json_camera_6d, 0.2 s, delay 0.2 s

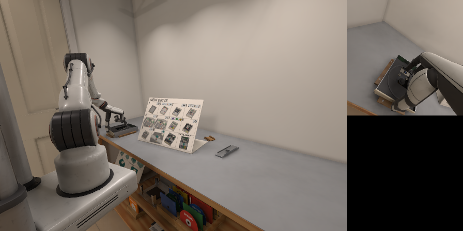R -423 86 1318, 6 95 29, 74 -24 63, 85, tips 22 -6 177, 21 137 178, 10 64 89, -14 60 80, -31 59 72. Base. Camera 419, -7 -97 -23
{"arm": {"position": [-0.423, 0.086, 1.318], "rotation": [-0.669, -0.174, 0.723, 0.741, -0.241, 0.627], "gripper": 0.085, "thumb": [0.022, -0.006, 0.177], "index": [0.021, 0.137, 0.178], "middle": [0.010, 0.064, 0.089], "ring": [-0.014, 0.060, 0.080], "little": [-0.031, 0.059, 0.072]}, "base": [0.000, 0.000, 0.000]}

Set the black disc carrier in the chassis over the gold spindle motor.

{"arm": {"position": [-0.422, 0.086, 1.316], "rotation": [-0.669, -0.174, 0.723, 0.741, -0.240, 0.628], "gripper": 0.070, "thumb": [0.021, 0.006, 0.179], "index": [0.022, 0.125, 0.180], "middle": [0.010, 0.064, 0.089], "ring": [-0.014, 0.060, 0.080], "little": [-0.030, 0.059, 0.072]}, "base": [0.000, 0.000, 0.000]}
